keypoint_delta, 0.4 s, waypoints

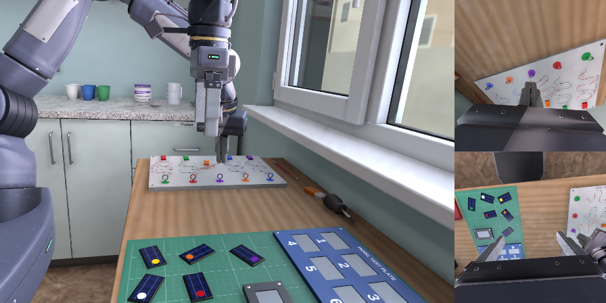R -33 94 523, 0 100 0, -22 0 98, 110. L 0 217 722, 5 97 22, -98 0 21, 1. Camera 282, 2 27 96, 100 -6 0

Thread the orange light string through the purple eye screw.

R500500500499501499499500499 L503509502503500501494500505
